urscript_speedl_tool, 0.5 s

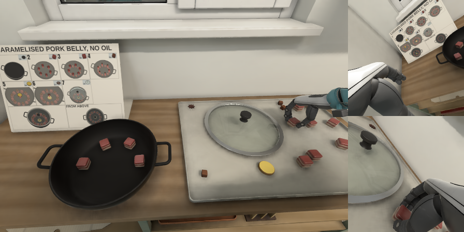R 450 407 431, 0 100 0, -37 0 93, 26, tips 15 25 124, 21 66 125, 4 66 126. L -414 174 16, 0 100 0, 43 0 -90, 96, tips 15 12 123, 21 -106 124, 4 -106 125. Base. Head -26 42. Camera 438, 0 66 75, 100 0 0

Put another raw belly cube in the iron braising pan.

speedl(in_tool([0.137, 0.033, -0.151, 0.01, 0.00, -0.14]), a=5) # right
rq_move(232) # right
set_thumb([0.000, 0.011, -0.004]) # right
set_index([-0.002, -0.009, -0.003]) # right
set_middle([0.000, -0.006, -0.003]) # right
speedl(in_tool([0.000, 0.000, 0.000, 0.00, 0.00, 0.00]), a=5) # left
rq_move(0) # left
set_thumb([0.000, 0.000, 0.000]) # left
set_index([0.000, 0.000, 0.000]) # left
set_middle([0.000, 0.000, 0.000]) # left
set_base([0.000, 0.000, 0.000])
set_head([0.00, 0.00])
